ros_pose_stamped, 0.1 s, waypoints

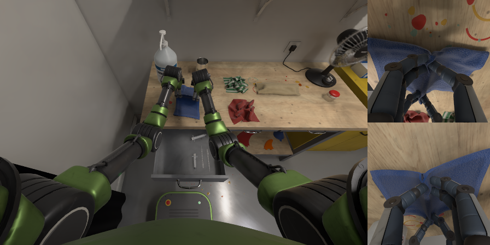R 722 -80 957, 1 8 -100, -98 21 0, 2, tips 0 -10 144, 12 10 145, -12 8 147. L 747 29 957, -1 -8 -100, 99 -10 0, 0, tips 0 8 144, 12 -9 145, -12 -8 147. Base. Head 0 58. Camera 105 0 1645, 53 0 -85, 0 -100 0
right_pose: {position: {x: 0.7222, y: -0.0795, z: 0.9573}, orientation: {x: -0.630, y: 0.776, z: 0.025, w: 0.029}}
right_gripper: {position: 0.0018}
right_thumb: {thumb_x: 0.0000, thumb_y: -0.0098, thumb_z: 0.1441}
right_index: {index_x: 0.0115, index_y: 0.0100, index_z: 0.1448}
right_middle: {middle_x: -0.0115, middle_y: 0.0083, middle_z: 0.1466}
left_pose: {position: {x: 0.7468, y: 0.0288, z: 0.9574}, orientation: {x: 0.743, y: 0.669, z: -0.029, w: 0.027}}
left_gripper: {position: 0.0000}
left_thumb: {thumb_x: 0.0000, thumb_y: 0.0084, thumb_z: 0.1439}
left_index: {index_x: 0.0115, index_y: -0.0088, index_z: 0.1453}
left_middle: {middle_x: -0.0115, middle_y: -0.0079, middle_z: 0.1468}
base: {forward: 0.0000, left: 0.0000, turn_left: 0.000}
head: {pan: 0.001, tilt: 1.013}

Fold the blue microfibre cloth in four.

right_pose: {position: {x: 0.7220, y: -0.0798, z: 0.9728}, orientation: {x: -0.630, y: 0.776, z: 0.020, w: 0.028}}
right_gripper: {position: 0.0000}
right_thumb: {thumb_x: 0.0000, thumb_y: 0.0190, thumb_z: 0.1258}
right_index: {index_x: 0.0115, index_y: -0.0105, index_z: 0.1344}
right_middle: {middle_x: -0.0115, middle_y: -0.0173, middle_z: 0.1321}
left_pose: {position: {x: 0.7466, y: 0.0296, z: 0.9735}, orientation: {x: 0.743, y: 0.669, z: -0.028, w: 0.026}}
left_thumb: {thumb_x: 0.0000, thumb_y: -0.0206, thumb_z: 0.1250}
left_index: {index_x: 0.0115, index_y: 0.0133, index_z: 0.1331}
left_middle: {middle_x: -0.0115, middle_y: 0.0188, middle_z: 0.1321}
base: {forward: 0.0001, left: -0.0001, turn_left: 0.000}
head: {pan: -0.007, tilt: 1.011}
